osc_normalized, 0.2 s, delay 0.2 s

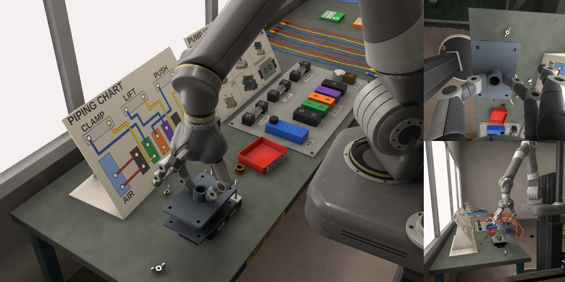R 390 149 979, 0 1 -100, 100 -9 0, 29, tips 0 -27 175, 30 98 175, 0 25 178, -30 95 176. Camera 7 796 1671, 39 -70 -60, -88 -48 0

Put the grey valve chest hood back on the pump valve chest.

[0.075, -0.226, -0.004, 0.000, 0.000, 0.000, 0.82, 0.000, 0.000, 0.000, 0.000, 0.000, 0.000, 0.000, 0.000, 0.000, 0.000, 0.000, 0.000]
